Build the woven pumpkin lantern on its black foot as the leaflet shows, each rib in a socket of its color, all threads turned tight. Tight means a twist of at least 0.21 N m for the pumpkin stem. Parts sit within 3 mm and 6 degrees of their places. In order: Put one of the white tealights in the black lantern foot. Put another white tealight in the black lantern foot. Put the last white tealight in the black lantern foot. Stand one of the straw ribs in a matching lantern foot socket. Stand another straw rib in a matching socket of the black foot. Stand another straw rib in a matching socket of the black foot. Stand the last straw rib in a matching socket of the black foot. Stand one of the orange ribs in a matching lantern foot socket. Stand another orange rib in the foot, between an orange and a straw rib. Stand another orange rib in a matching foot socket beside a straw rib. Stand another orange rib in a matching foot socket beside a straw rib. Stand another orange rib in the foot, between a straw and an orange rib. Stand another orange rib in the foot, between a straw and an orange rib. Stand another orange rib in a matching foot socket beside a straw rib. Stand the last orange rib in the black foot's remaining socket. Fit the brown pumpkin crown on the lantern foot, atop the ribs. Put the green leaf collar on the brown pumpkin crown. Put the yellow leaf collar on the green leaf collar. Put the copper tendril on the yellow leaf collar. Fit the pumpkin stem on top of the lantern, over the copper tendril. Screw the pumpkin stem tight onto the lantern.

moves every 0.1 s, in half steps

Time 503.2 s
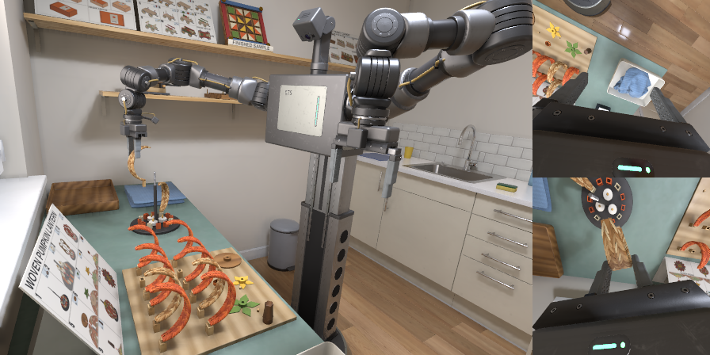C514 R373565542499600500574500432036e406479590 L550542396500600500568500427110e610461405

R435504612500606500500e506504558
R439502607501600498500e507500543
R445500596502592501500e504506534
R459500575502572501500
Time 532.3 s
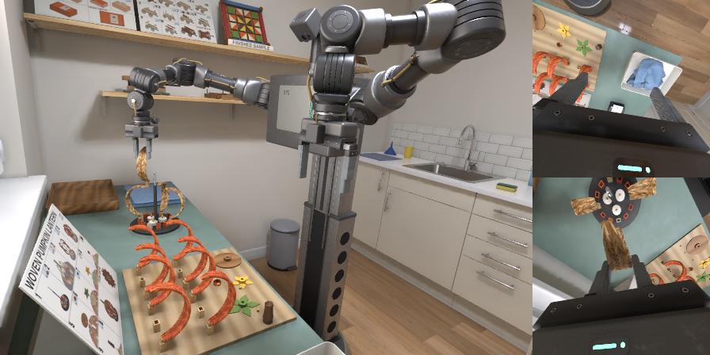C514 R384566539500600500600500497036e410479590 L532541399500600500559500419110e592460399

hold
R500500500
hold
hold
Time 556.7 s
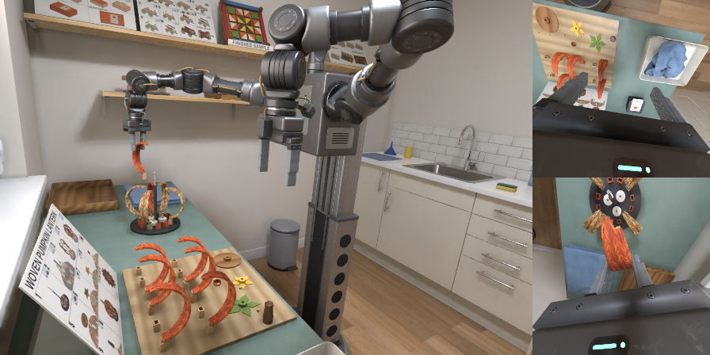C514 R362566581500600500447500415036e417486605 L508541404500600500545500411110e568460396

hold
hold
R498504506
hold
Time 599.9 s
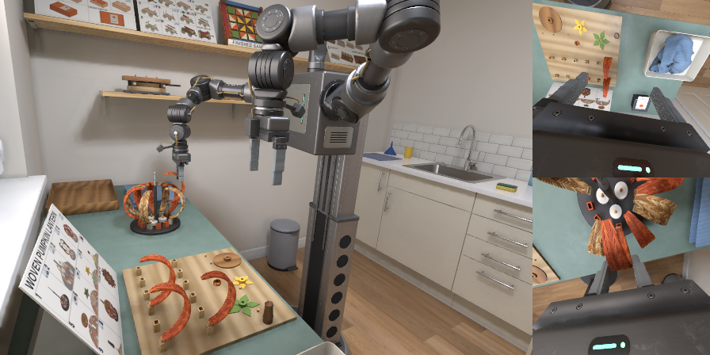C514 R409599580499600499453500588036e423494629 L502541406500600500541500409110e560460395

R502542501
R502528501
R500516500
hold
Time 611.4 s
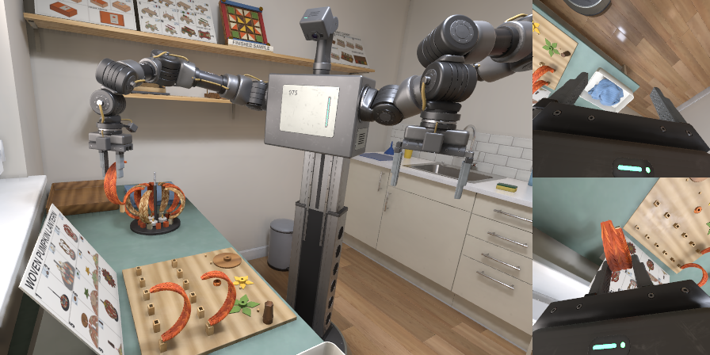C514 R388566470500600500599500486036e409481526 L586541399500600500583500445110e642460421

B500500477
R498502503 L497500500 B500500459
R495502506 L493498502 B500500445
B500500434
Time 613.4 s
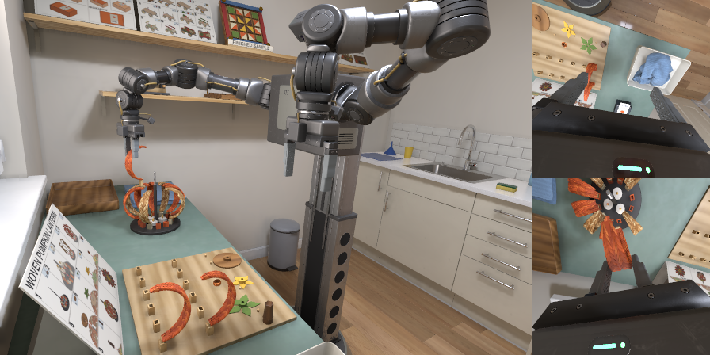C514 R371566544500600500585500447036e413481587 L523541400500600500554500416110e583460398

R502520501501500498500
R500544503502500497500
R500572503
R498590499
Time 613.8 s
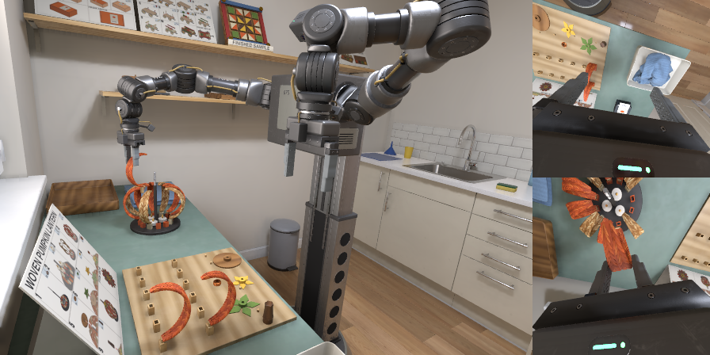C514 R371576545501600501585500447036e412486585 L523541400500600500554500416110e583460398

R500600500
R500596500
R500588500
R500574500
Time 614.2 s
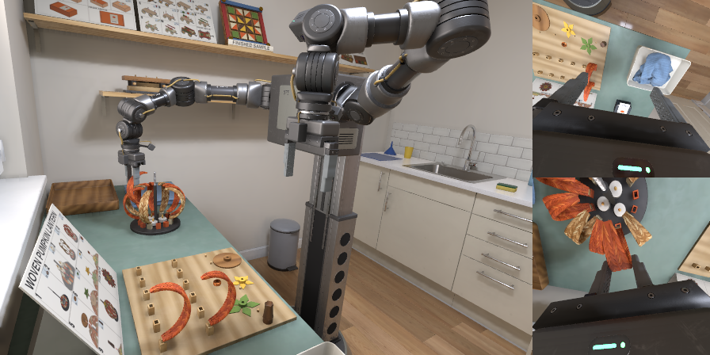C514 R371594545501600501585499447036e412499582 L523541399500600500554500416110e583460398

R500558500
R500542500
R500528500
R502516501
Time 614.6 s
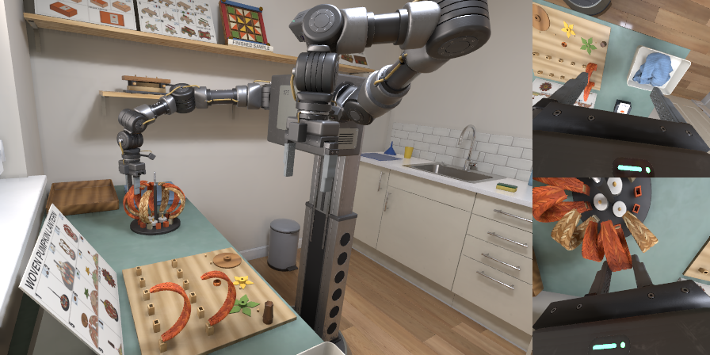C514 R371604545501600501585500447036e412506580 L523541399500600500554500416110e583460398

R500506500
hold
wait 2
R500506500
R500512500
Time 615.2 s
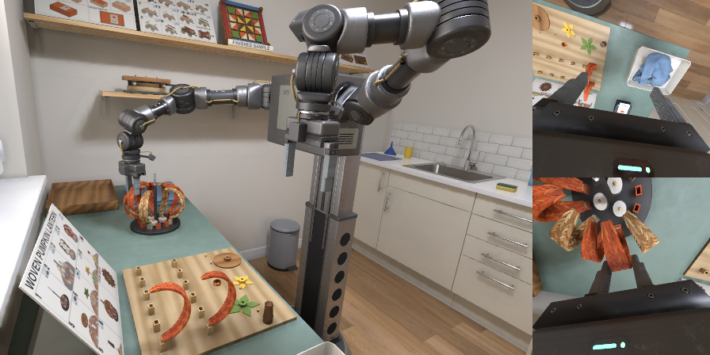C514 R371605544501600501585500447036e412507579 L523541399500600500554500416110e583460398

R500516500
R499516502500500503500e499504494
R499518502e499506494
R500522500e501512493
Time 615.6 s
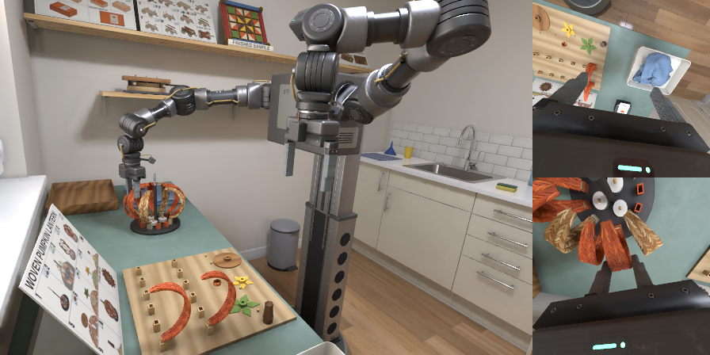C514 R370608544500600501585501447036e413509578 L523541399500600500554500416110e583460397

R500528500
R500528500
R500520500
hold
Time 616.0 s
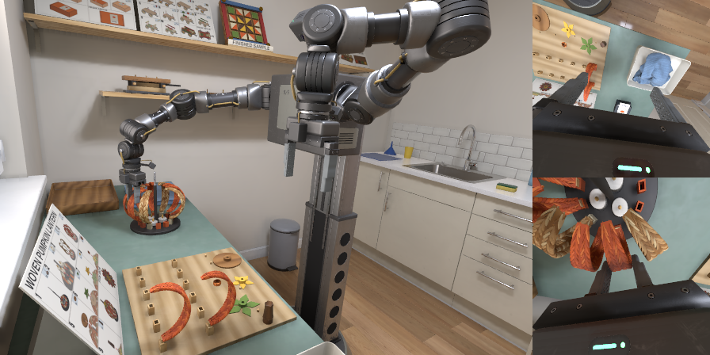C514 R370613544500600501585501447036e413513576 L523541399500600500554500416110e583460398

hold
R502502501500500500510
R500502500500500500504
hold
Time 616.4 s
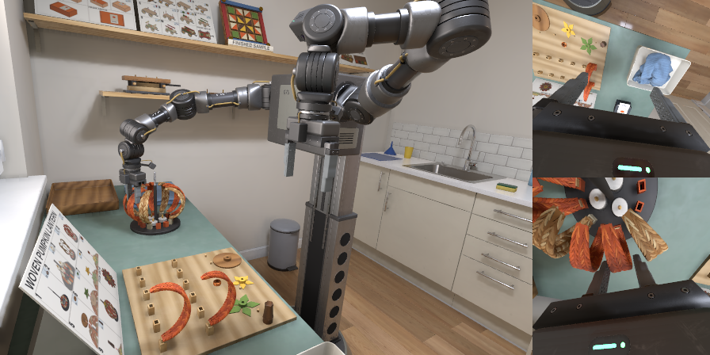C514 R370613544500600501585501447046e413513576 L524541399500600500554500416110e583460398

hold
R502500501
hold
R499496502
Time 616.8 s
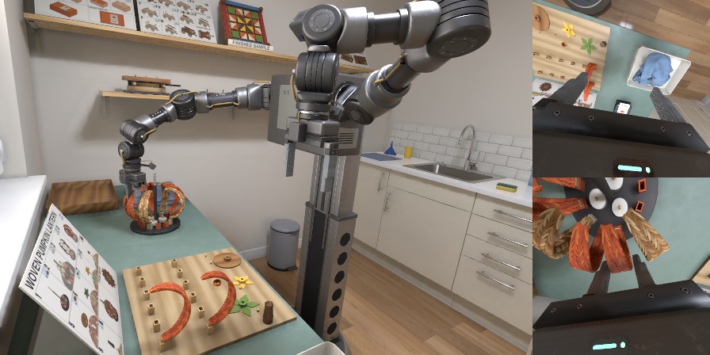C514 R371614544500600501585501447040e413513577 L523541399500600500554500416110e583460398

R499480502
R500458500
R501434498
R506422492500492500500
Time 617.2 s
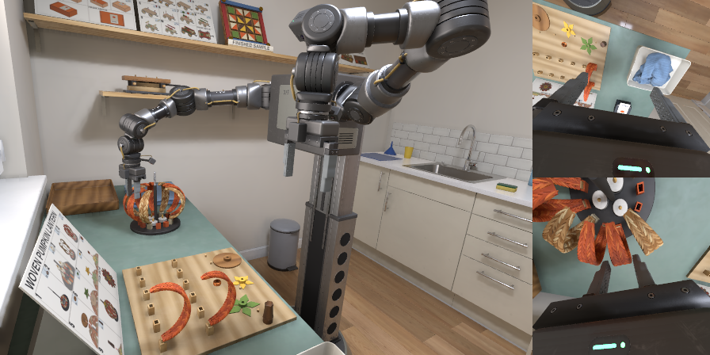C514 R370606544500600501585501447040e412507579 L523541399500600500554500416110e583460398

R526430464498468499500
R549448431501440498513
R567474408501418498500e505462451
R573492397500408500500e511468437
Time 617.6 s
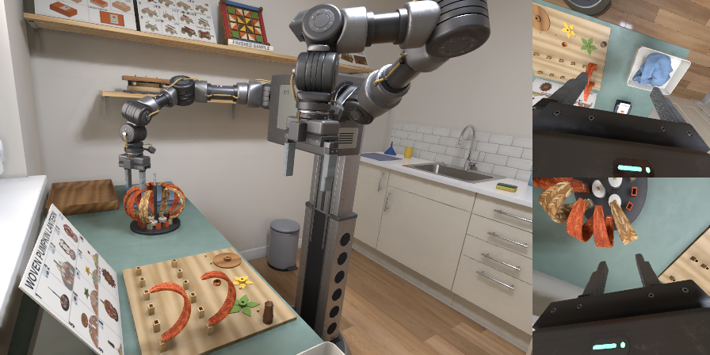C514 R379595533499600501598501481053e412498576 L523541400500600500554500416110e583460398

R578502394500404500500
R577500395500406500500e520496426
R575502398500408500500
R576502397502406501500
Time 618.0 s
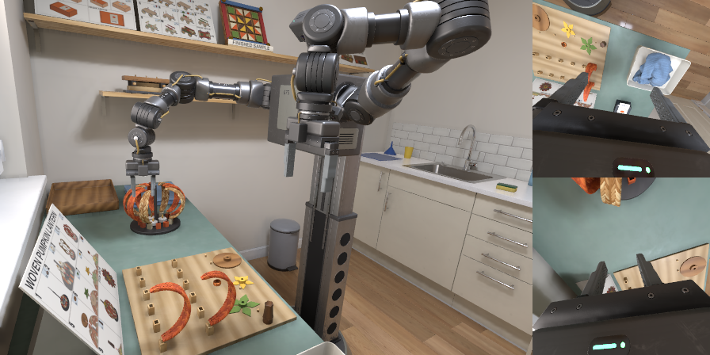C514 R395595512499600501589501546053e416496561 L524541399500600500554500416110e583460398

R575502394502404501500
R575500394502406501500e546504409
R570502405502414501500e548502416
R565502414500420500500e545504426
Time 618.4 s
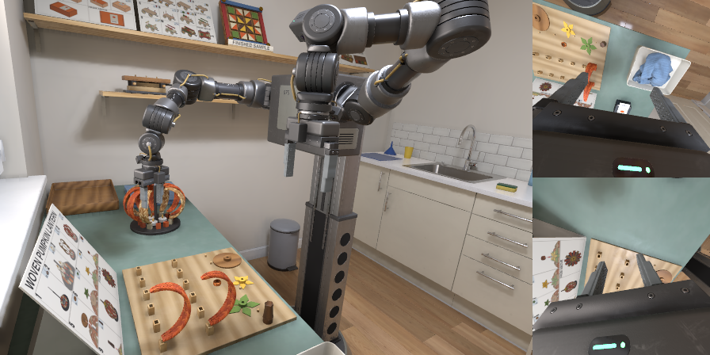C514 R410596491497600501541500591053e426495543 L524541399500600500554500416110e583460398

R547500433500438500500e537508443
R534500453500456500500e531510461
R519502476500478500500
R506500492500492500500
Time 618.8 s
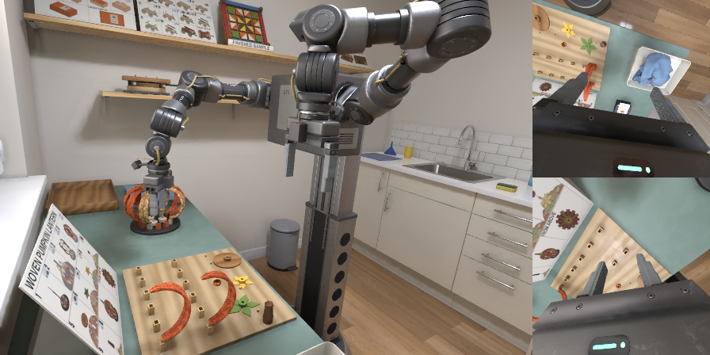C514 R418596480497600500509500600053e432496533 L524541399500600500554500416110e583460398

hold
R499500502
hold
B500500507
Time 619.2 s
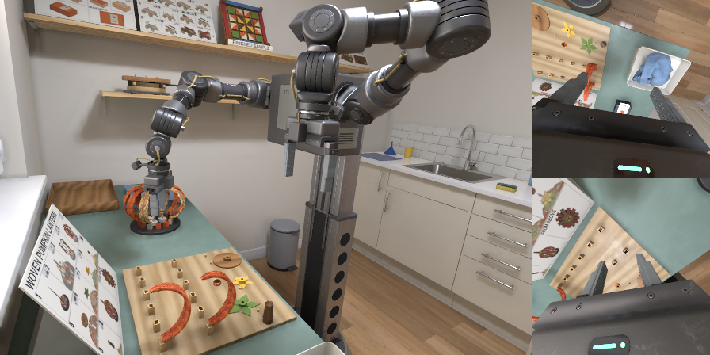C514 R418596480497600500508500600053e432496533 L523541399500600500554500416110e583460398

B500500519
L503500500 B500500534
R504498498 B500500546
R505498497 L507500498 B500500558
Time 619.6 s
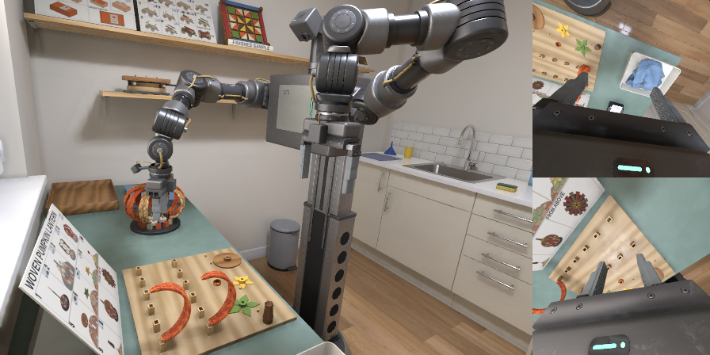C514 R422596472497600500502500600053e434496523 L533541398500600500560500420110e596460400

B500500567
B500500574
R500500500 L502500501 B500500579
B500500579
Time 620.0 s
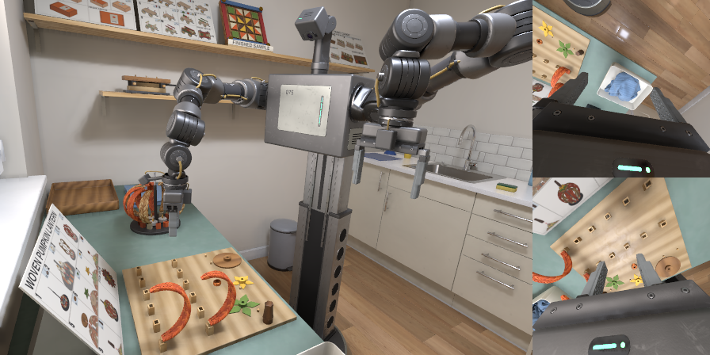C514 R444596443497600500479500598053e442497498 L568541396500600500576500435110e626461412

B500500577
B500500574
B500500566
B500500558
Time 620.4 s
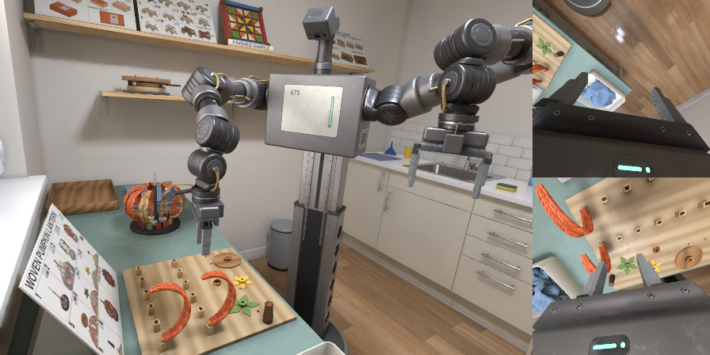C514 R469596422497600499459500591053e456497475 L600541402500600500588500453110e653461430

L496498502 B500500547
B500500534
R496500502 B500500520
L496498499
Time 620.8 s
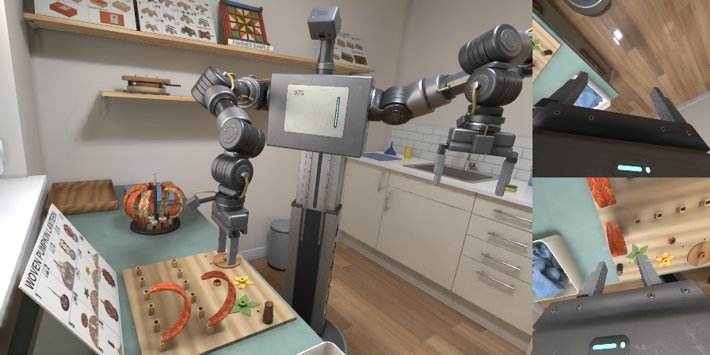C514 R483596414497600499450500586053e464497465 L615541408500600500593500462110e665461441

R493500502 L493498499
R496500502
L497500500
hold
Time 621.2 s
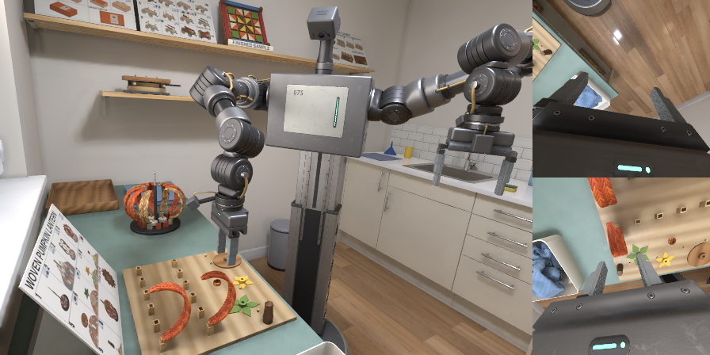C514 R482596414498600499450500586053e463496465 L614541408500600500593500462110e665460441

hold
R506522499
R507546498500498500500
R505566497e520560498
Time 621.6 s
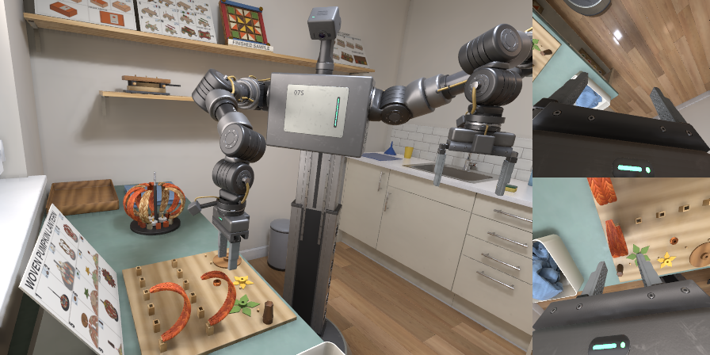C514 R483600414497600499449500586053e465500465 L615541408500600500593500462110e665460440

R502570497e518566499
R500562500
R499546502
R500522500
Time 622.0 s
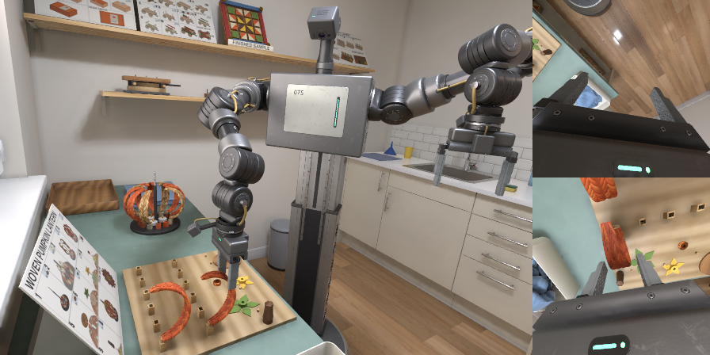C514 R483613413498600499449500586053e468511465 L614541408500600500593500462110e665460440

R502508501
hold
R500500500500500500460
R500500500500500500460
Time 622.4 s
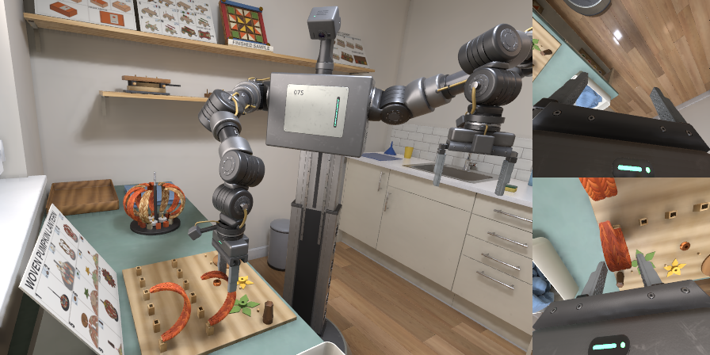C514 R483614413498600499449500586051e469512465 L615541408500600500593500462110e665460440

R500500500500500500460
R499498502500500500460
R499498502500500500490
R500500500500500500490
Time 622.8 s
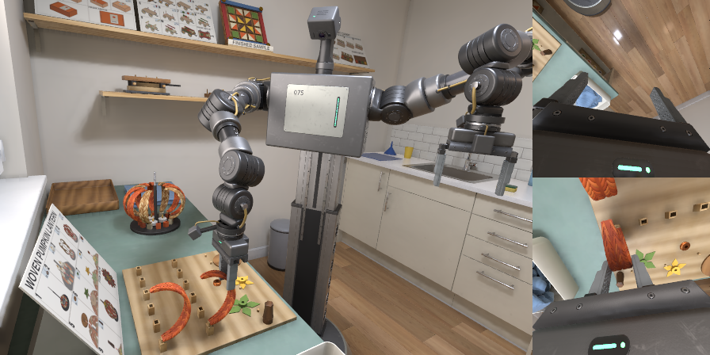C514 R483614413498600499449500586036e469512465 L615541408500600500593500462110e665460440

R500500500500500500490
hold
hold
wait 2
R500480500
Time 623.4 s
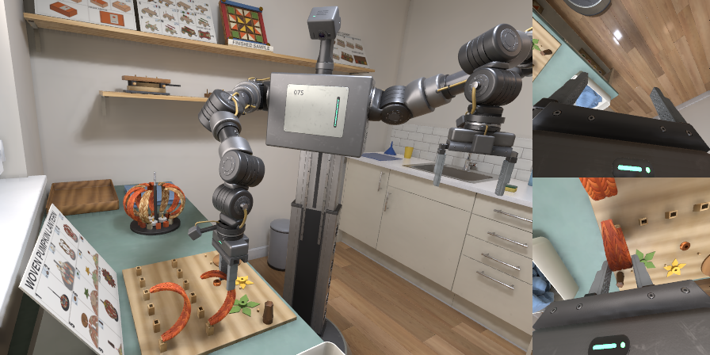C514 R483614413498600499449500586036e469512465 L615541408500600500593500462110e665460440

R500460500
R500440500
R499428502
R499404502
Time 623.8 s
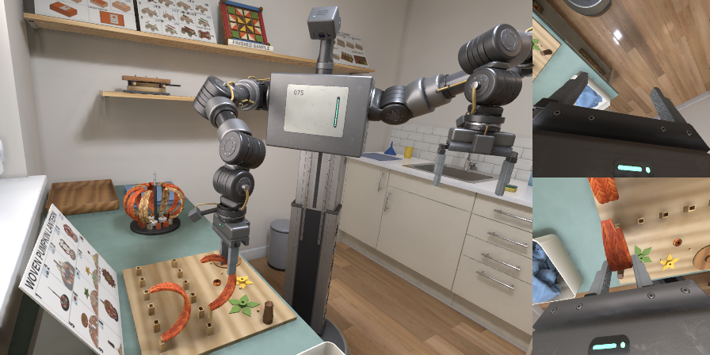C514 R483601413498600498449500586036e465504465 L615541408500600500593500462110e665460440

R499386502
R500370500
R498368503500502500500
R481378521500506500500e469410524
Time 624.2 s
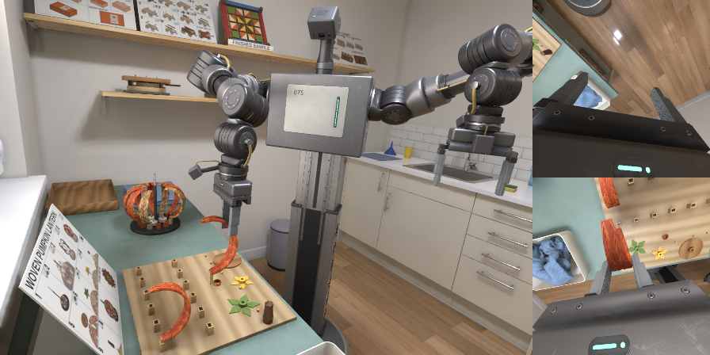C514 R483575414497600498450501586036e460486467 L615541408500600500593500462110e665460440

R460398545501512498500e438418540
R434440575501518498500
R415478596502524497500
R405500606502526497500
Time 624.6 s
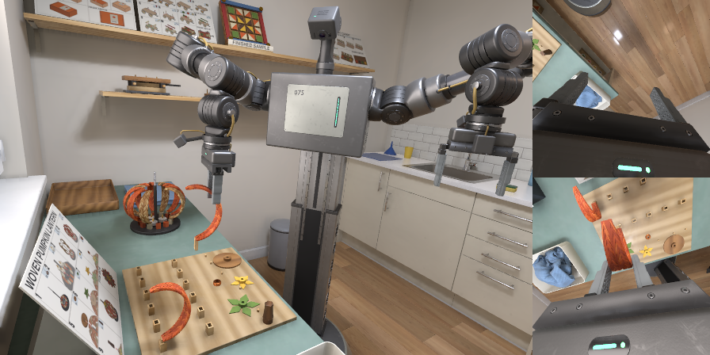C514 R469564429498600498462501592036e443474477 L615541408500600500593500462110e665460440

R405506606502526497500
R406506604503526500500e401494588
R410504602503526500500e414482593
R411502603503526500500e419484600
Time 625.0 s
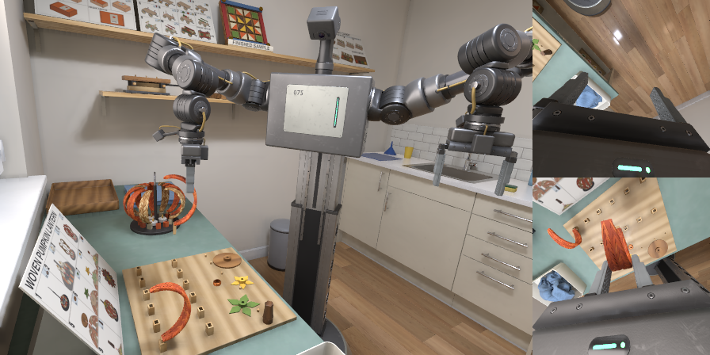C514 R450565450499600499479500598036e421473495 L614541408500600500593500462110e665460440

R410504605502526497500e423498605
R412506599502524497500e431506604
R421504588501522498500e445508596
R439502569503518500500
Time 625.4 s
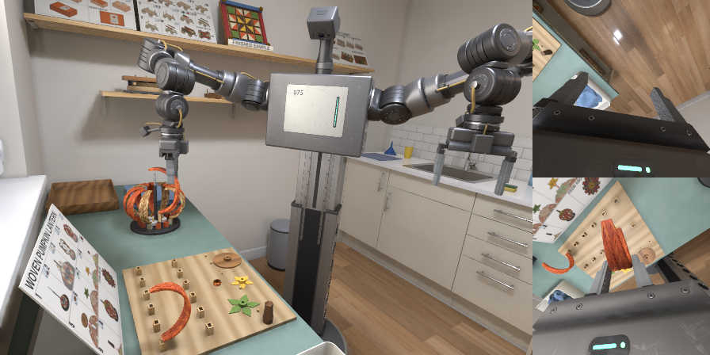C514 R432565469500600500496500600036e407473516 L614541408500600500593500462110e665460440

R458500551503512500500
R479500527502506501500
hold
hold
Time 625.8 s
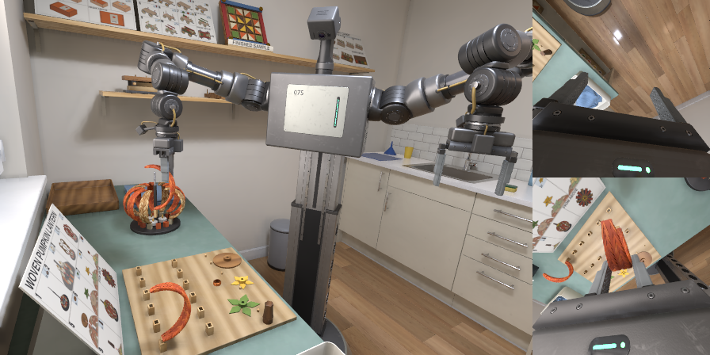C514 R428565473500600501500499600036e403475524 L615541408500600500593500462110e665460440

hold
hold
R500500500
B500500497
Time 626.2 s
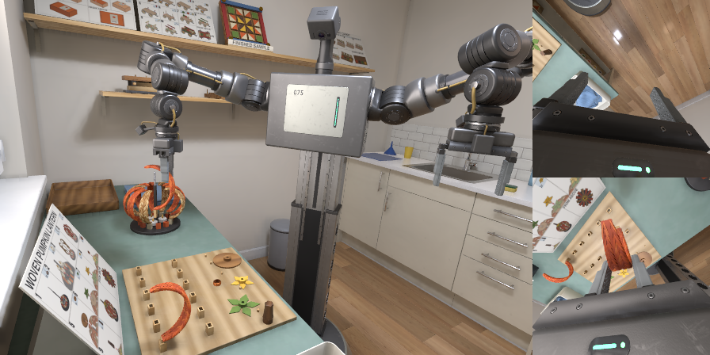C514 R428566473500600501500499600036e403475523 L614541408500600500593500462110e665460440

B500500488
B500500473
R498500503 L496498499 B500500458
B500500445
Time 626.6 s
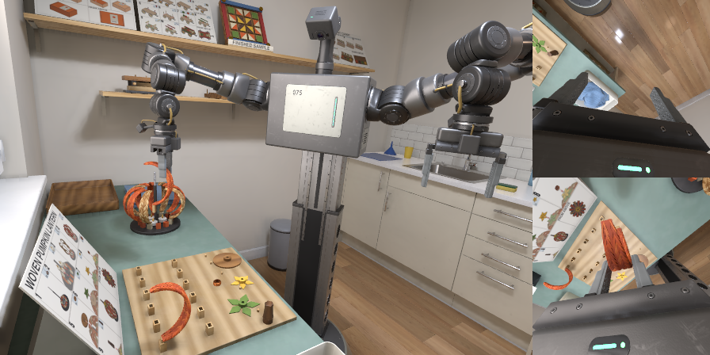C514 R423565484500600501508499600036e402474534 L602541403500600500589500454110e657460433

L493498502 B500500436
B500500429
R499500502500502500500 L499500502 B500500424
B500500420
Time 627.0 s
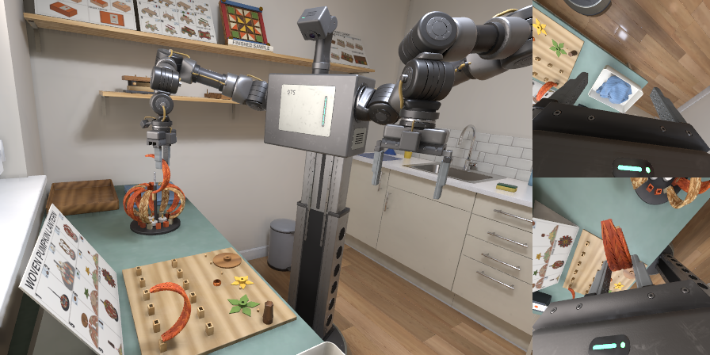C514 R413566510500600501527499596036e402475565 L575541397500600500579500439110e632460415

R500500503 B500500424
B500500428
B500500435
B500500444
